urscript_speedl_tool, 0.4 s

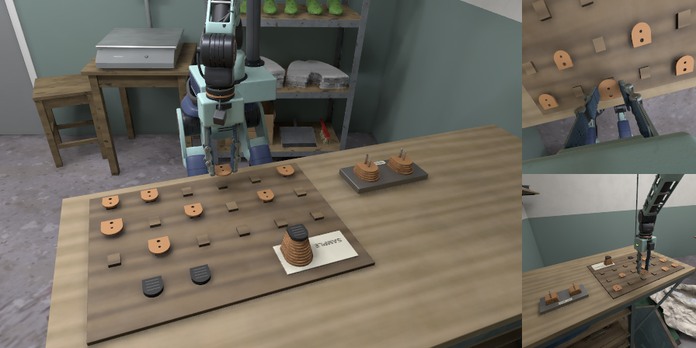R -83 512 795, 0 100 -1, -94 -1 -33, 45. Base. Camera 1407, 1 56 83, 100 -2 0

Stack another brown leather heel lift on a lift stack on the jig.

speedl(in_tool([0.025, -0.183, -0.083, 0.00, 0.02, -0.02]), a=5)
rq_move(187)
set_base([0.000, 0.000, 0.000])
